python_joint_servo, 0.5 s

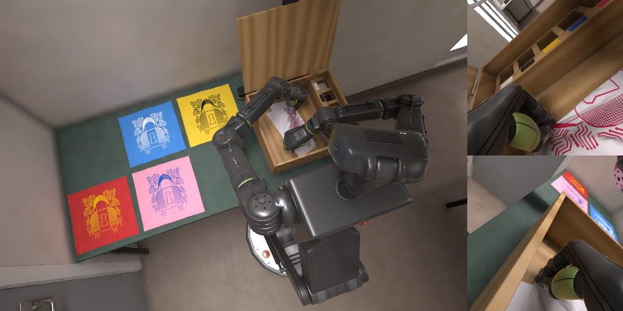R joints 53 42 -82 126 66 -54 -14, 287 -26 27, 1 2 -100, -4 100 2, 0, tips 13 47 123, 21 47 124, 5 50 126, -13 47 122, -28 49 110. L joints 63 7 -77 71 82 -58 -34, 469 -118 29, 0 0 -100, -1 100 0, 0, tips 15 -40 122, 22 -49 125, 3 -44 124, -12 -47 122, -28 -49 110. Torso joints 412. Base. Camera -46 310 1194, 32 -8 -95, -32 -95 -3
right.servo_j([0.925, 0.740, -1.426, 2.194, 1.153, -0.949, -0.243])
right.gripper.move(0.000)
right.move_thumb(0.013, 0.047, 0.123)
right.move_index(0.021, 0.047, 0.124)
right.move_middle(0.005, 0.050, 0.126)
right.move_ring(-0.013, 0.047, 0.122)
right.move_little(-0.028, 0.049, 0.110)
left.servo_j([1.107, 0.118, -1.337, 1.245, 1.425, -1.013, -0.588])
left.gripper.move(0.000)
left.move_thumb(0.015, -0.040, 0.122)
left.move_index(0.022, -0.049, 0.125)
left.move_middle(0.003, -0.044, 0.124)
left.move_ring(-0.012, -0.047, 0.122)
left.move_little(-0.028, -0.049, 0.110)
torso.move(0.412)
base.move(0.000, 0.000, 0.000)

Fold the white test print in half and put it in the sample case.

right.servo_j([0.932, 0.745, -1.421, 2.202, 1.167, -0.958, -0.241])
right.move_thumb(0.019, 0.077, 0.105)
right.move_index(0.018, 0.029, 0.115)
right.move_middle(0.005, 0.037, 0.120)
left.servo_j([1.108, 0.118, -1.337, 1.246, 1.424, -1.013, -0.587])
left.move_thumb(0.019, -0.069, 0.107)
left.move_index(0.019, -0.033, 0.117)
left.move_middle(0.005, -0.038, 0.120)
left.move_little(-0.027, -0.049, 0.110)
